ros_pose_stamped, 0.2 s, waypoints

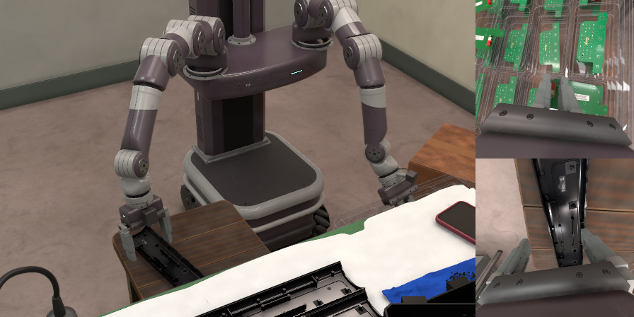R 470 -557 477, 18 3 -98, -19 98 -1, 94. L 615 168 363, 59 19 -78, -3 -97 -25, 18. Camera 1667 -945 1547, -74 39 -55, 48 88 -2
right_pose: {position: {x: 0.4701, y: -0.5566, z: 0.4768}, orientation: {x: -0.098, y: 0.991, z: 0.005, w: 0.090}}
right_gripper: {position: 0.0940}
left_pose: {position: {x: 0.6149, y: 0.1683, z: 0.3630}, orientation: {x: -0.943, y: 0.054, z: -0.306, w: 0.118}}
left_gripper: {position: 0.0180}

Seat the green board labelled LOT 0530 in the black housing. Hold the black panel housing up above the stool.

right_pose: {position: {x: 0.4852, y: -0.5326, z: 0.4739}, orientation: {x: -0.093, y: 0.992, z: 0.006, w: 0.089}}
left_pose: {position: {x: 0.6150, y: 0.1681, z: 0.3628}, orientation: {x: -0.943, y: 0.054, z: -0.306, w: 0.117}}
